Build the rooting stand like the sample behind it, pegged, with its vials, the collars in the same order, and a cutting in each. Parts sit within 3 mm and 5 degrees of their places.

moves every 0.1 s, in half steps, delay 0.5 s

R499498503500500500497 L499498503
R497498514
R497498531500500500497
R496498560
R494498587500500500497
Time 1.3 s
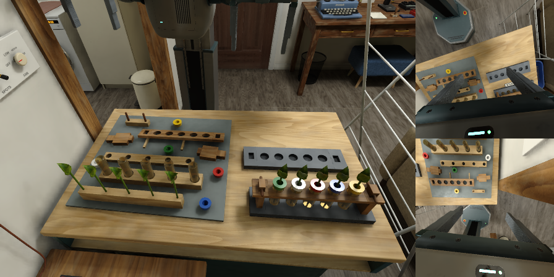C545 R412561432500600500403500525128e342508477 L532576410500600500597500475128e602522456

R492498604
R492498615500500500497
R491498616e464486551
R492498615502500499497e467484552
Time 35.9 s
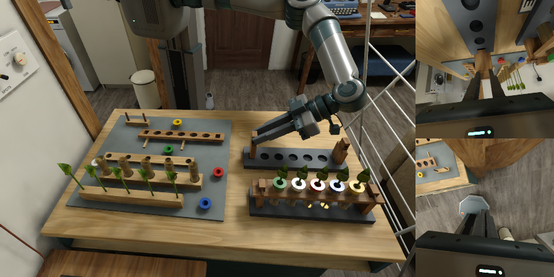C545 R367561485500600500410500543002e293503525 L529627373419558507491499400025e571560448

hold
L499498503
hold
L499504503
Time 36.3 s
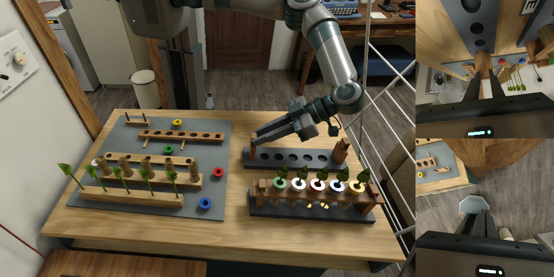C545 R367561485500600500410500543002e293503525 L529629373419558507491499400025e571560448

L499508503
L499510503
L499510503
hold
L500502504500500500510
hold
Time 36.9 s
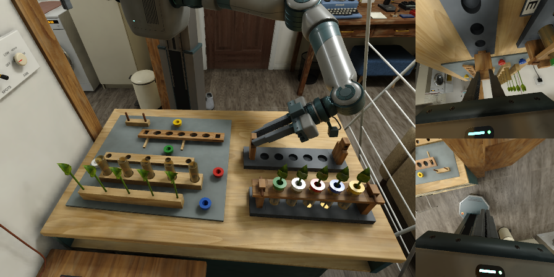C545 R367561485500600500410500543002e293503525 L529629373418558507491499400025e571560448

hold
hold
L503494501
L515484500
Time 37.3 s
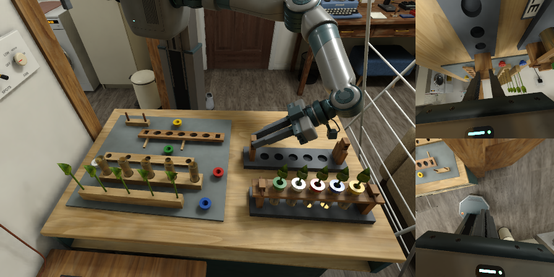C545 R367561485500600500410500543002e293503525 L529631373418557507491500400025e570561447

L534472499
L551456499
L556442499499500496500
L530432505497500488500
L493434516494498479524
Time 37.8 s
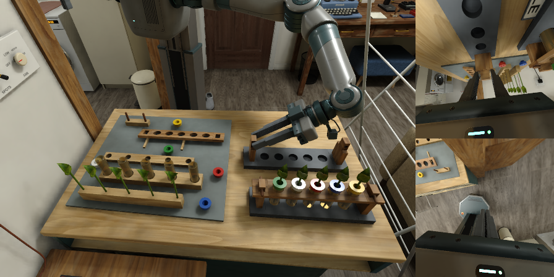C545 R367561485500600500410500543002e293503525 L529631373418557507491500400035e570561447

L453460528491498471500
L424490537487498468500
L406516544487498467500
L396528546484496465500
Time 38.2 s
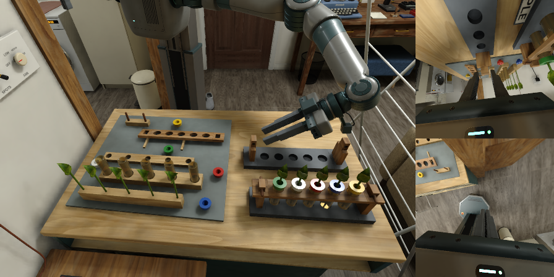C545 R367561485500600500410500543002e293503525 L538624372419558507491499400035e570560447

L392530548484496465500
L388530549485496463500
L389530551485498463500
L389530551485498463500
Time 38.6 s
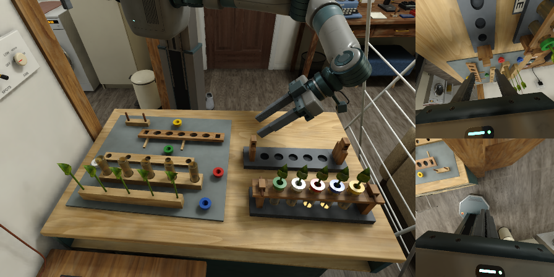C545 R367560485500600500410500543002e293503525 L530619376430571503492496400059e578558458

L391530550485498463500
L391528550486496465500
L391528550485496463500
L391528550485496463500
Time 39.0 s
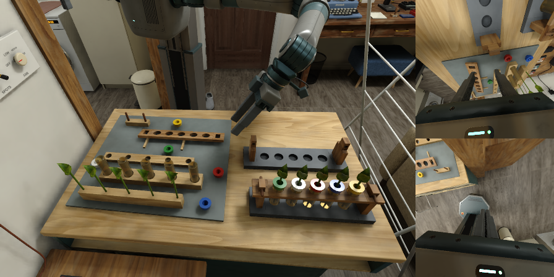C545 R367561485500600500410500543002e293503525 L512625384447585494493489401059e582559466

L393528550487496462500e412484382
L396526548488496464500e389482370
L411520540487496468500e385482380
L429514533490498476500
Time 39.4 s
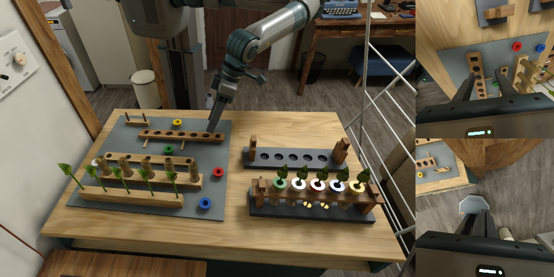C545 R367561485500600500410500543002e293503525 L494630392467593486491482402059e579558460

L455508522494498485500
hold
hold
hold
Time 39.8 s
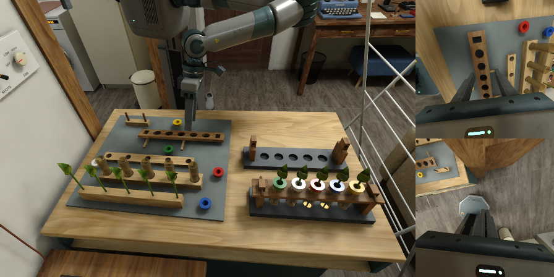C545 R367560485500600500410500543002e293503525 L476635400488597478488477403059e566556442

hold
hold
L499512496
L500526494498500501500
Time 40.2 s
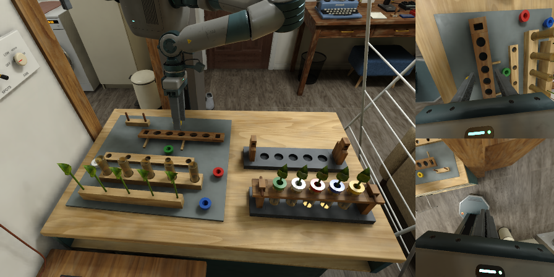C545 R367561485500600500410500543002e293503525 L468637403497597475487475404059e553554429

L500540489
L502544488
L500542489
L499534492
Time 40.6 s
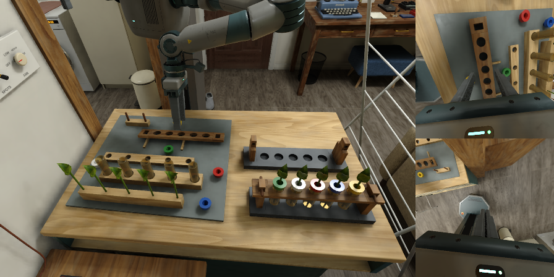C545 R367561485500600500410500543002e293503525 L468637403497597475487475404059e553554429

L499522496
hold
hold
hold
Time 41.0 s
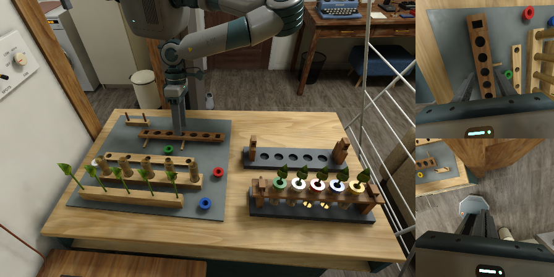C545 R367561485500600500410500543002e293503525 L468644401497597474487474404059e552557428

L501498502500500500460
L501498502500500500460
L501498502500500500460
L499496503500500500490
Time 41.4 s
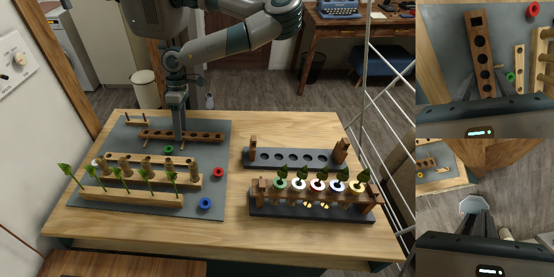C545 R367561485500600500410500543002e293503525 L468648400497597474487474404059e551559428

L499486503500500500490
L498466501498500501490
L499440503
L499420503500500500500e507468506
L511408500e512462513
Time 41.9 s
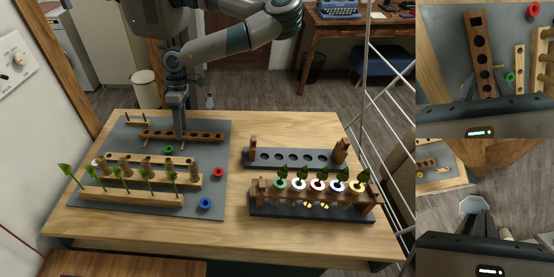C545 R367561485500600500410500543002e293503525 L468648400497597475487474404051e551559428

L526404494504498499500e523462521
L556418484506498498500e546476540
L588444473508498499500e562492557
L616472466510498498500e571508569
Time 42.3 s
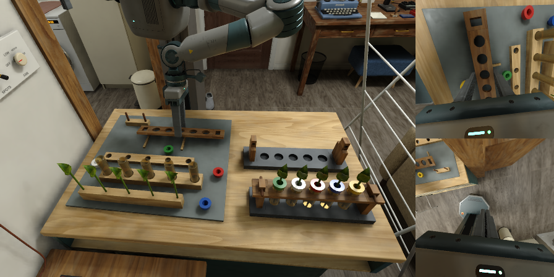C545 R367561485500600500410500543002e293503525 L468640400496597474488474404051e553556429

L627484462510498498500e570514573
L631488460508498499500e563516572
L629488461508498499500
L629488461507498497500
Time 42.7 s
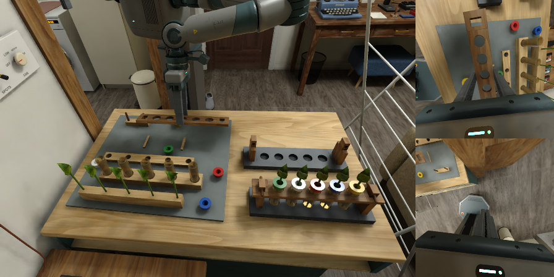C545 R367560485500600500410500543002e293503525 L474627398497597476488476404051e556551432

L629488461509498496500
L629488461509498496500
L629488461507498497500
L629488461507498497500
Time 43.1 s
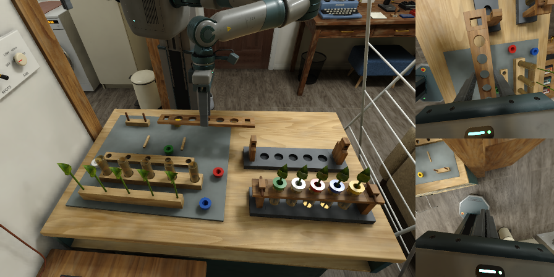C545 R367561485500600500410500543002e293503525 L495625391497598482489482402051e569553445

L629488461508498499500
L629488461510498498500
L629486461507498497500
L627488462507500497500
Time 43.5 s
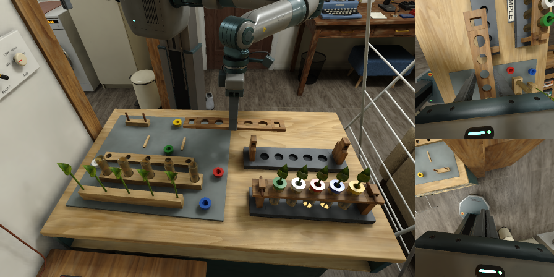C545 R367561485500600500410500543002e293503525 L517623384498599488489488401051e575555454

L626490460507500497500
L608502468507498497500
L573520479505498496500
L539526489
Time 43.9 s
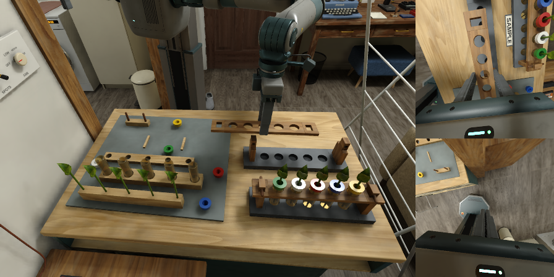C545 R367560485500600500410500543002e293503525 L539622377498600494490494401051e578556458

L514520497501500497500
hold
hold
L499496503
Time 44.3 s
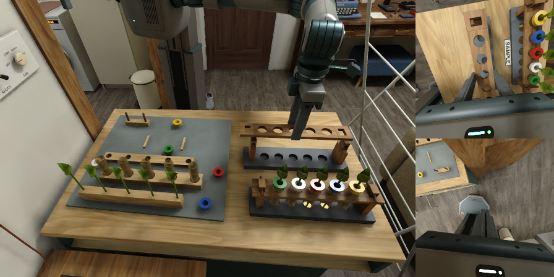C545 R367561485500600500410500543002e293503525 L559621371499600499491499400051e577556456

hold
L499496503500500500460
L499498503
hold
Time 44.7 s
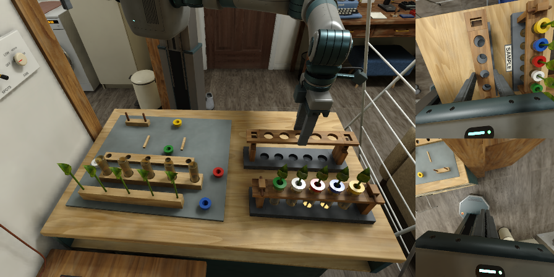C545 R367561485500600500410500543002e293503525 L562625370500600500491500400051e576556455

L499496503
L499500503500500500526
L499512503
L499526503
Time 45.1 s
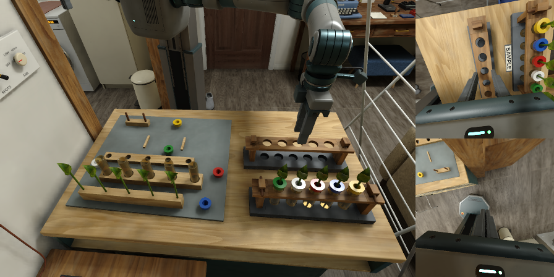C545 R367561485500600500410500543002e293503525 L563625370500600500491500400023e576556454

L499532503
L499530503
L499524503
L499516503
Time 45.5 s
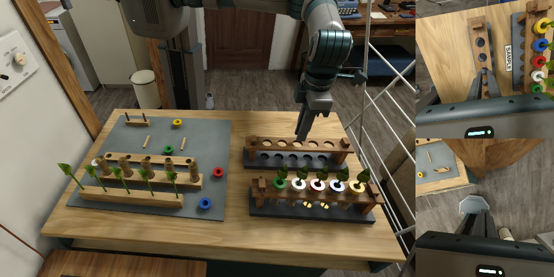C545 R367561485500600500410500543002e293503525 L563625370500600500491500400026e576556454

hold
hold
hold
hold
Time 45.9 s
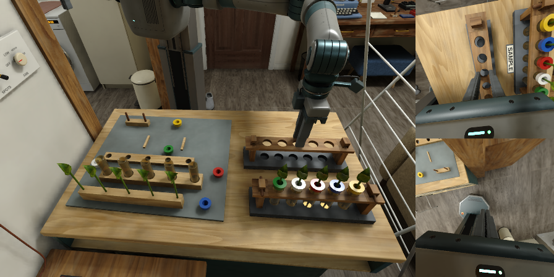C545 R367561485500600500410500543002e293503525 L563631370500600500491500400026e575557454

hold
L499498503
L500478504
L498454505500498500500
L492422507503492497500
L481408512510482492500
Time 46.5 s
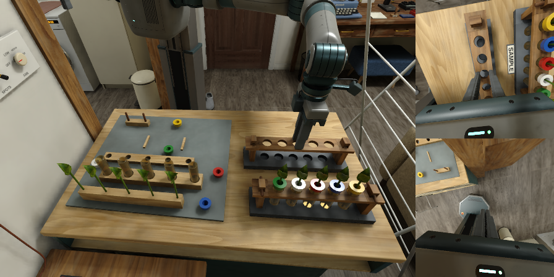C545 R367561485500600500410500543002e293503525 L562632370500600500491500400026e575557454

L452428519515472490500
L423464529520466485500
L405496536522462485500
L396508537522462485500
L397510539522460485500e455492447
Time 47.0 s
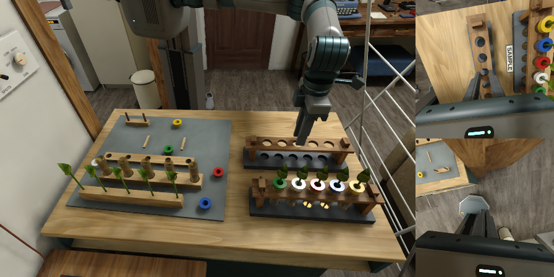C545 R367561485500600500410500543002e293503525 L562626370500600500492501400026e576556454

L395510540522460485500e449490443
L393508541522460485500
L392510541523460487500
L391508540523460487500
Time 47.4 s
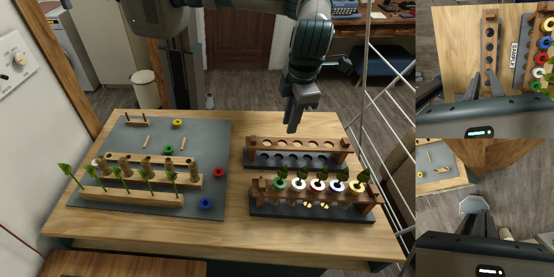C545 R367561485500600500410500543002e293503525 L552618374506599511511510401026e571555448

L393510541523460487500
L393508539522460485500e435502444
L391508540522460485500e434500449
L390508538522460485500
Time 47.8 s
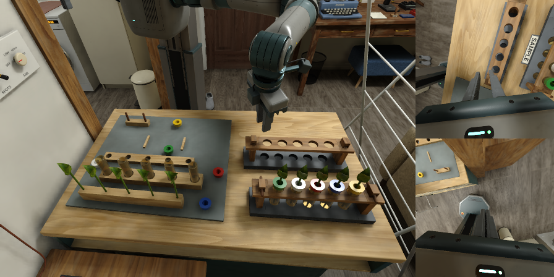C545 R367561485500600500410500543002e293503525 L534620380511596525534520408026e564553440

L388508538523460487500
L390508538523460487500
L390508538520460485500
L390508538520460485500
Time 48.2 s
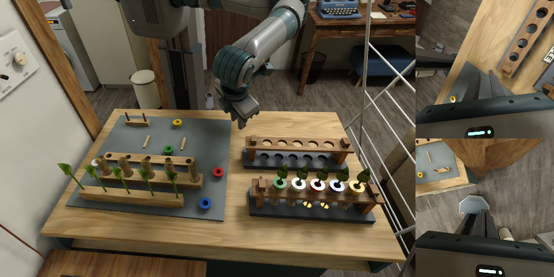C545 R367561485500600500410500543002e293503525 L516622386512591540556527422026e555554431

L388508538520460485500e436514465
L388508538523460487500e432514465
L388508537523460487500
L388506537522460485500
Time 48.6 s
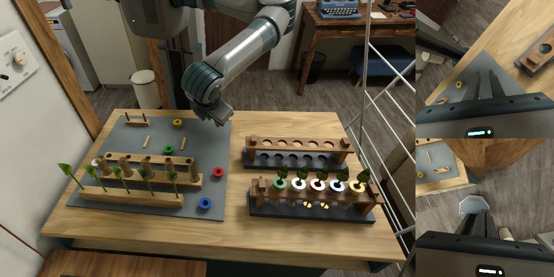C545 R367561485500600500410500543002e293503525 L498624392508584554575530441026e544555422

L388508537522460485500
L388506537520460485500
L387508535520460485500e445522481
L387508535521460487500e445524481
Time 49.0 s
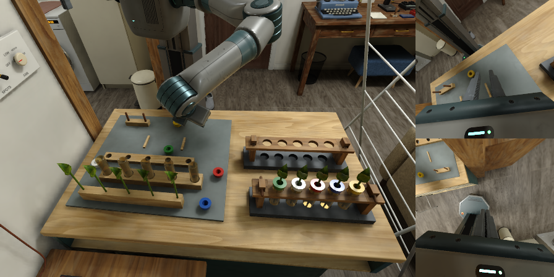C545 R367560485500600500410500543002e293503525 L479626398502576565589529464026e533558417

L387508535523460487500e449522486
L387508535523460487500
L388508532520460485500
L388508532520460485500
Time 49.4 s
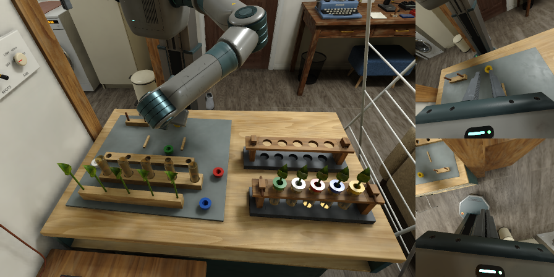C545 R367561485500600500410500543002e293503525 L460628403492567574597523489026e524561412

L392508531520462485500
L409506526517468489500e471540499
L430504519512474493500e480532499
L461502511507484495500
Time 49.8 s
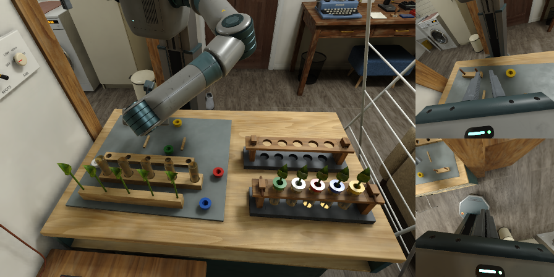C545 R367560485500600500410500543002e293503525 L441629408480559578598515514026e516565410

L483500505504492499500
hold
L499498503
hold
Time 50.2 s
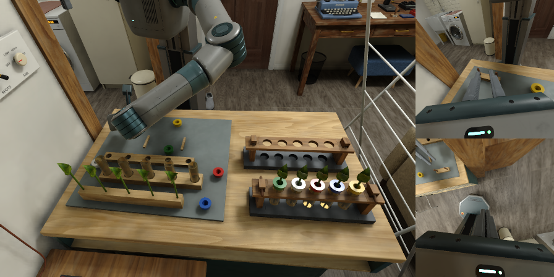C545 R367561485500600500410500543002e293503525 L422631413468552579593503536026e509570409

hold
L496504512
L494512522
L490520534
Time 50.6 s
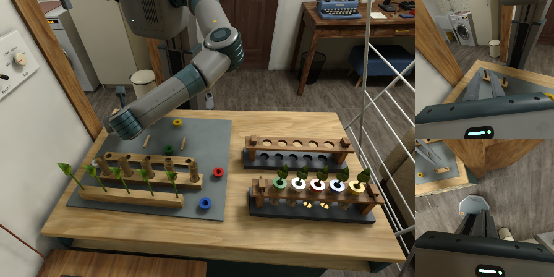C545 R367561485500600500410500543002e293503525 L417632414463550579590500543026e508572409

L487522538
L487520538
L489516530
L491510521
hold
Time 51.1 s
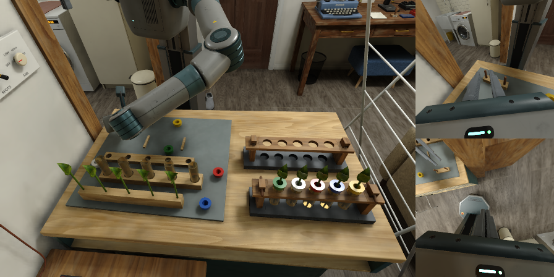C545 R367561485500600500410500543002e293503525 L417632415463550579591500543026e509573409

hold
hold
L501498502500500500474
hold
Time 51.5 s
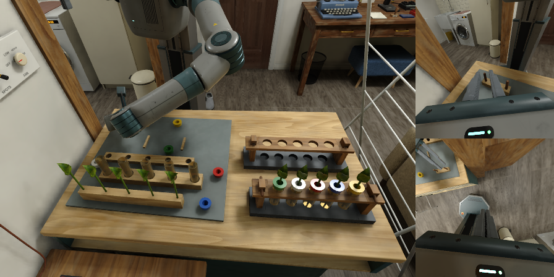C545 R367561485500600500410500543002e293503525 L415636421463550579591500543026e509575409

hold
hold
L501486502
L501464502
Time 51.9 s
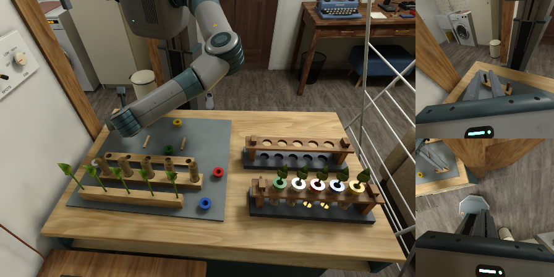C545 R367561485500600500410500543002e293503525 L414637422463550579590500543026e509575409

L501438502498500501500
L501416502496500500500e509452494
L514412498488504498500
L538418493477506496500
L572444486465510494500
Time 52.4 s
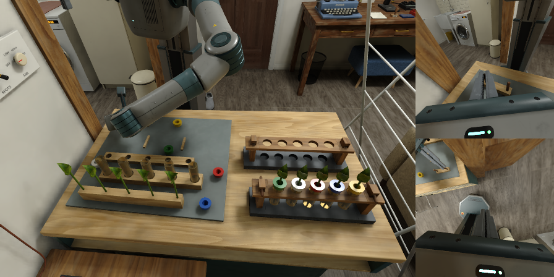C545 R367561485500600500410500543002e293503525 L414637422463549579590500543006e509575409

L601474479458512493500
L621500475456512492500e583450529
L629512472455512490500e590454537
L630514469453512491500
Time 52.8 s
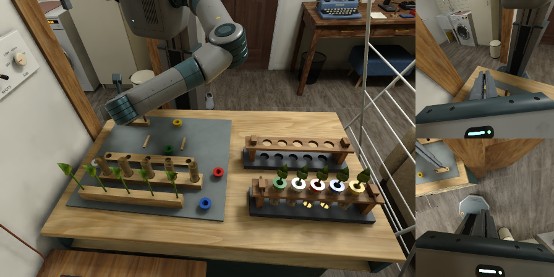C545 R367561485500600500410500543002e293503525 L415623422464553577591501542006e513565409

L629514467453514491500
L627512468453514491500
L627512468453514491500
L627510468453512491500e593486564
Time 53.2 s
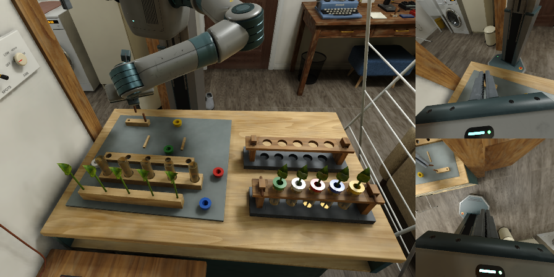C545 R367561485500600500410500543002e293503525 L429619419470569566593506536006e524558412

L629510467453512491500
L627508468453512491500
L627510468453512491500
L627506466453512491500
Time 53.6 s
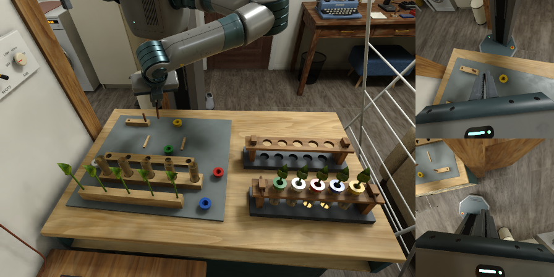C545 R367560485500600500410500543002e293504526 L451621413477585547596510527006e541552421

L627506466452512489500
L627504466452512489500
L627504466453512491500
L625504467453512491500
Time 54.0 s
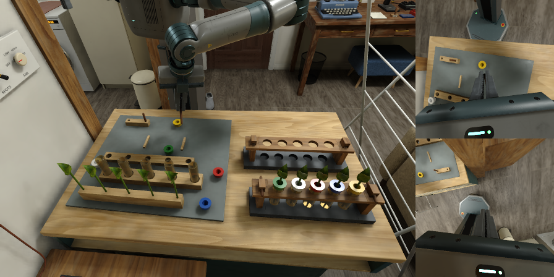C545 R367560485500600500410500543002e293503525 L473624407484596523598512517006e558551433

L625502467453512491500
L625502467453512491500e559532630
L623502468453512491500e550536631
L602512474458510491500
